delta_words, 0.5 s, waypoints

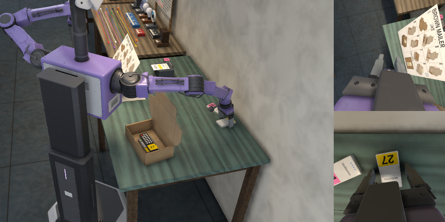R 433 1211 1598, 21 97 12, 48 0 -88, 84. L -445 846 1895, 5 87 50, 99 2 -13, 34. Base. Camera 1229, 4 59 81, 100 -7 0

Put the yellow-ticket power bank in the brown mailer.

R up 1 near 1 close 23 L right 0 B500500500
